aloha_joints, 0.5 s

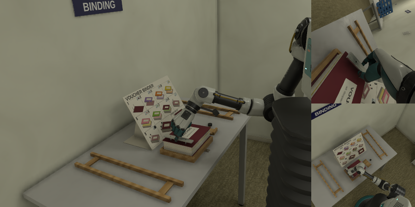R joints 12 14 98 41 -73 -74, 515 -238 96, 40 -13 -91, 37 93 3, 9, tips 16 30 124, 15 62 125, 7 45 63, -10 43 56, -22 42 51. Torso joints 430. Base. Camera 345 845 696, 22 -91 -36, -98 -20 -9
[0.204, 0.241, 1.703, 0.722, -1.270, -1.295, 0.09, 0.016, 0.030, 0.124, 0.015, 0.062, 0.125, 0.007, 0.045, 0.063, -0.010, 0.043, 0.056, -0.022, 0.042, 0.051, 0.430, 0.000, 0.000, 0.000]

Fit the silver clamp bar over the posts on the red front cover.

[0.200, 0.236, 1.677, 0.724, -1.246, -1.315, 0.00, 0.016, 0.039, 0.121, 0.016, 0.053, 0.122, 0.007, 0.045, 0.063, -0.011, 0.044, 0.055, -0.022, 0.042, 0.051, 0.430, 0.000, 0.000, 0.000]
